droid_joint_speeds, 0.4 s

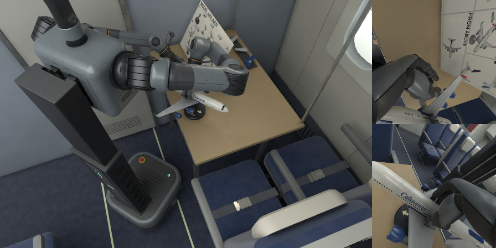R joints 48 68 -71 101 -80 95 42, 347 -224 998, -1 0 -100, -100 2 1, 44, tips 17 15 124, 26 75 125, 6 76 125, -13 40 67. L joints 42 34 -65 81 -90 42 -61, 483 -125 982, -4 -99 -16, -9 -15 98, 16, tips 17 -30 124, 25 -63 125, 6 -63 124, -13 -40 67. Torso joints 814. Base. Camera -320 -660 1939, 44 33 -84, 52 -85 -6

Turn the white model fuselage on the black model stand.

[0.00, -0.01, 0.00, -0.01, 0.00, 0.00, -0.01, 0.63, -0.002, 0.015, 0.000, -0.001, 0.003, 0.000, 0.000, -0.001, -0.002, 0.000, 0.000, 0.000, 0.00, 0.00, 0.00, -0.01, 0.00, 0.00, -0.01, 0.83, 0.000, 0.000, 0.000, 0.000, 0.000, 0.000, 0.000, 0.000, 0.000, 0.000, 0.000, 0.000, 0.000, 0.000, 0.000, 0.000]
